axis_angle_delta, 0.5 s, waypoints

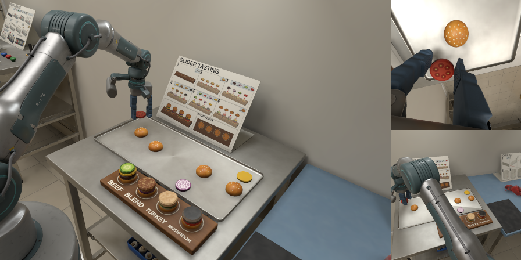R 694 -129 65, -5 8 -100, -45 89 10, 48. Base. Camera -321 -434 648, 85 4 -52, 8 -99 6

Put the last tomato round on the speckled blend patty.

position: -19.6 -5.8 2.6; rotation: 0.54 0.84 -0.04 0.7; gripper: 4.2
base: 0.0 0.0 0.0
